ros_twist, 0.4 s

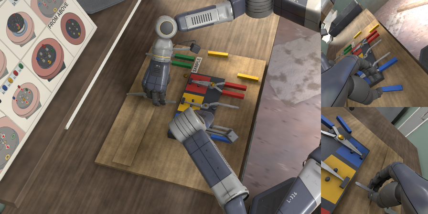R 599 -23 42, 0 0 -100, -1 100 0, 2, tips 14 38 125, 24 54 126, 7 56 125, -10 40 62, -21 39 55. L 420 133 101, 0 0 -100, -1 100 0, 18, tips 15 -30 125, 23 -63 125, 7 -63 126, -10 -40 66, -21 -39 59. Base. Camera 267 815 1094, 24 -59 -77, -95 -32 -5

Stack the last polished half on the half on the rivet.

right_twist: {linear: {x: -0.115, y: 0.002, z: 0.091}, angular: {x: -0.01, y: -0.04, z: -0.01}}
right_gripper: {position: 0.000}
right_thumb: {thumb_x: 0.000, thumb_y: 0.000, thumb_z: 0.000}
right_index: {index_x: 0.000, index_y: 0.000, index_z: 0.000}
right_middle: {middle_x: 0.000, middle_y: 0.000, middle_z: 0.000}
right_ring: {ring_x: 0.000, ring_y: 0.001, ring_z: -0.010}
right_little: {little_x: -0.001, little_y: 0.000, little_z: -0.006}
left_twist: {linear: {x: 0.000, y: 0.000, z: 0.000}, angular: {x: 0.00, y: 0.00, z: 0.00}}
left_gripper: {position: 0.018}
left_thumb: {thumb_x: 0.000, thumb_y: 0.000, thumb_z: 0.000}
left_index: {index_x: 0.000, index_y: 0.000, index_z: 0.000}
left_middle: {middle_x: 0.000, middle_y: 0.000, middle_z: 0.000}
left_ring: {ring_x: 0.000, ring_y: 0.000, ring_z: 0.000}
left_little: {little_x: 0.000, little_y: 0.000, little_z: 0.000}
cmd_vel: {linear: {x: 0.000, y: 0.000}, angular: {z: 0.000}}
